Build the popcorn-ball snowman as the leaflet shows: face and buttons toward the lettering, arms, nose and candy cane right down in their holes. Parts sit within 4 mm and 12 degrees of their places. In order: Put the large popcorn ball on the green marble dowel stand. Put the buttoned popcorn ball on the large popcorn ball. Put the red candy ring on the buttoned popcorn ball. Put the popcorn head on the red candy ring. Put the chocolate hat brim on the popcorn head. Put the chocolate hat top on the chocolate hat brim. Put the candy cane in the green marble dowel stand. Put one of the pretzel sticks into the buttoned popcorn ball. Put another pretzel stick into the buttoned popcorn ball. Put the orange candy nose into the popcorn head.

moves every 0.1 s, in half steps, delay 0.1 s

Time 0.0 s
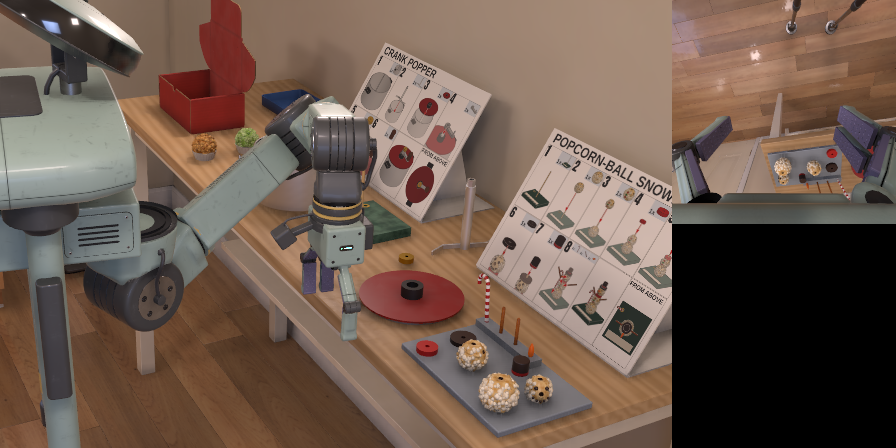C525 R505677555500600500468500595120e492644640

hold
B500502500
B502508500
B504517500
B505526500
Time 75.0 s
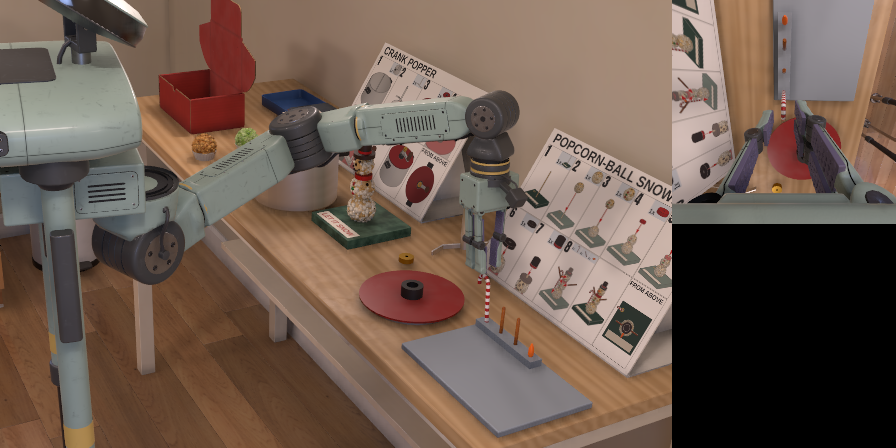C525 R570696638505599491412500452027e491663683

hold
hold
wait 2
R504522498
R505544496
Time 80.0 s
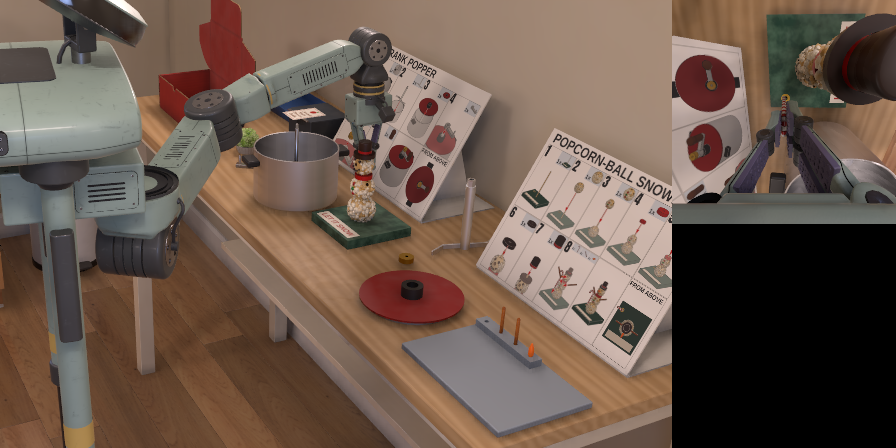C525 R523701754504600499413503451006e449665707

hold
hold
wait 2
R502504497501498506500
R505510496503498509500
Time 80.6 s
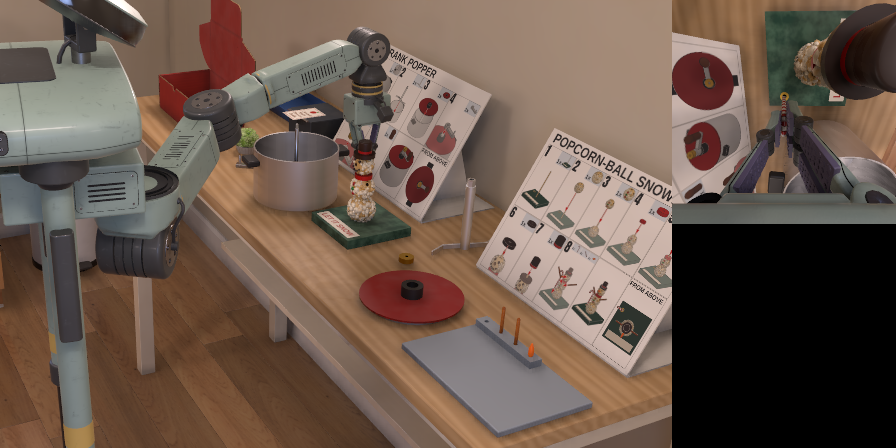C525 R523701754503600499413502451006e449665707

R504516498
R500522500
R499526502
R499524502
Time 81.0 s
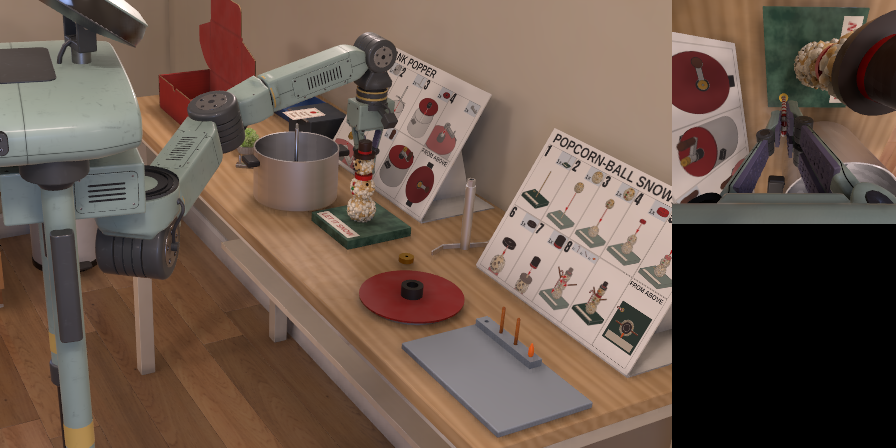C525 R524704754499600500413499451006e450666707

R500514500
hold
hold
R500502500499500502518
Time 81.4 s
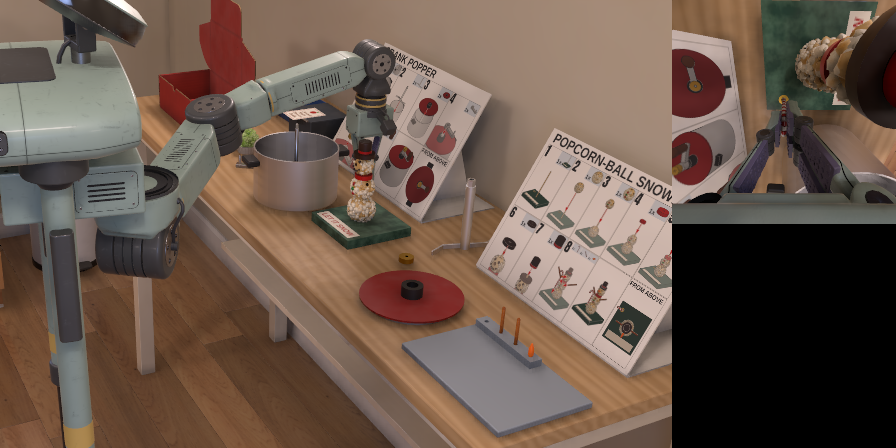C525 R524707754499600500413500451006e449667707

hold
hold
hold
hold
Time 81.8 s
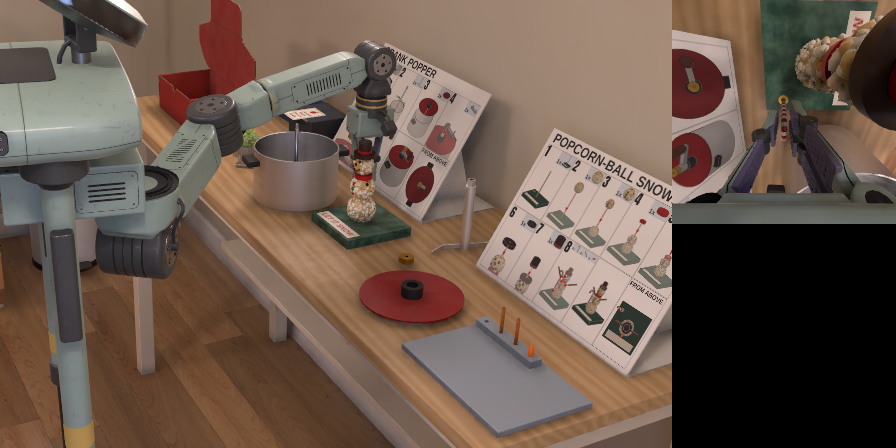C525 R524707754499600500413499451018e450667707

hold
hold
hold
R500482500
R500466500
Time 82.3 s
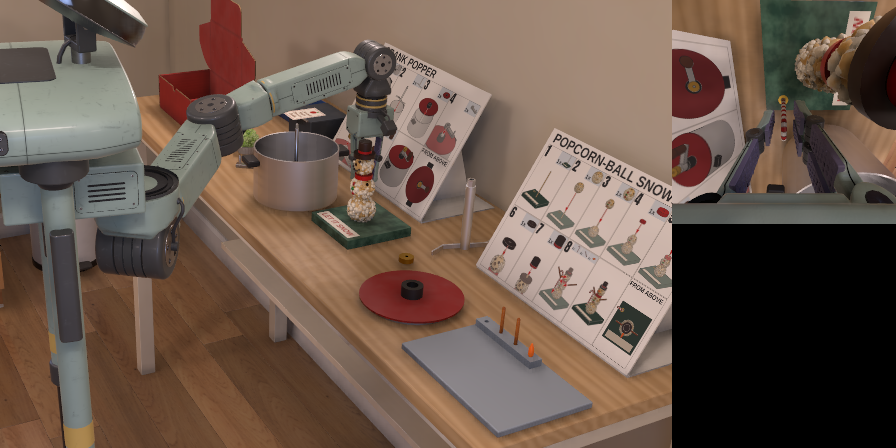C525 R524707754499600500413499451024e450667707

R500458500
R503458499
R518458495497494498500
R536456485493490496500
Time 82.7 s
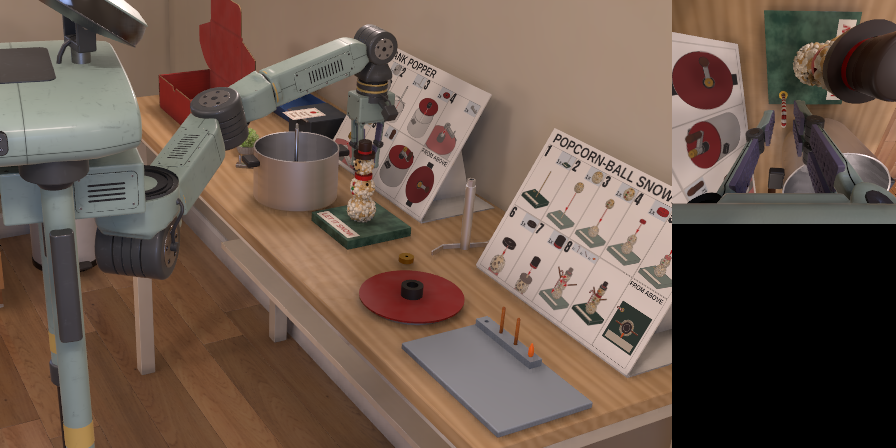C525 R524698754499600500413499450024e452663706

R557456463490484493500
R572456444488478490503
R573466423484474487500
R566478409483472486500
